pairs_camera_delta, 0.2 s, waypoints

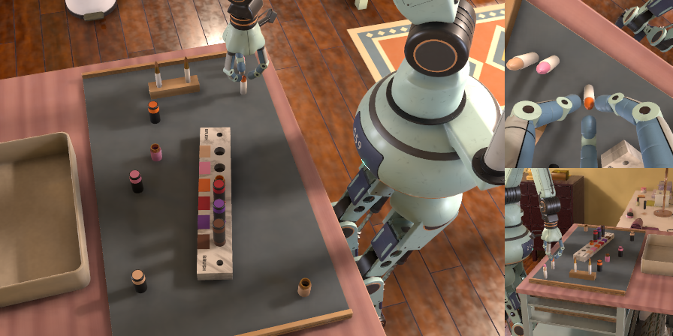R -20 -223 1431, -1 61 79, 28 76 -59, 19, tips 0 -19 146, 15 8 145, -15 9 145. Base. Camera 1073, 2 -61 -79

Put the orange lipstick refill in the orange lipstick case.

position x=+0 y=+13 z=+17 rotation rx=+0.0 ry=-0.1 rz=+0.0 grip=+6 thumb thumb_x=+0 thumb_y=-1 thumb_z=+1 index index_x=+3 index_y=+2 index_z=+2 middle middle_x=-3 middle_y=+2 middle_z=+2
